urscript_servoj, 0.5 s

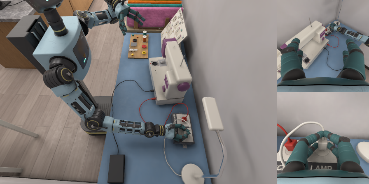R joints 22 28 -11 59 0 2 117, 702 -418 89, 99 -8 -13, -7 -100 5, 0, tips 19 -2 129, 19 7 131, -19 16 131, -19 -18 130. L joints 59 48 -19 138 -100 83 -66, 415 87 448, 57 -65 -50, -76 -65 -2, 112, tips 19 66 131, 19 -66 131, -19 -66 131, -19 66 131. Torso joints 670. Base. Camera 429 -621 867, 0 54 -84, 100 -3 -2
servoj([0.3921, 0.4816, -0.1864, 1.0358, -0.0065, 0.0381, 2.0491]) # right
rq_move(255) # right
set_thumb([0.019, -0.002, 0.129]) # right
set_index([0.019, 0.007, 0.131]) # right
set_middle([-0.019, 0.016, 0.131]) # right
set_ring([-0.019, -0.018, 0.130]) # right
servoj([1.0292, 0.8317, -0.3343, 2.4022, -1.7393, 1.4519, -1.1495]) # left
rq_move(0) # left
set_thumb([0.019, 0.066, 0.131]) # left
set_index([0.019, -0.066, 0.131]) # left
set_middle([-0.019, -0.066, 0.131]) # left
set_ring([-0.019, 0.066, 0.131]) # left
set_torso([0.670])
set_base([0.000, 0.000, 0.0000])

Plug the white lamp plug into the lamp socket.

servoj([0.4150, 0.4549, -0.1853, 0.9548, -0.0125, 0.0909, 2.0317]) # right
set_thumb([0.019, 0.031, 0.102]) # right
set_index([0.019, -0.039, 0.082]) # right
set_middle([-0.019, -0.033, 0.087]) # right
set_ring([-0.019, 0.031, 0.089]) # right
servoj([1.0310, 0.8285, -0.3400, 2.3957, -1.7428, 1.4513, -1.1529]) # left
set_base([0.000, 0.000, 0.0002])
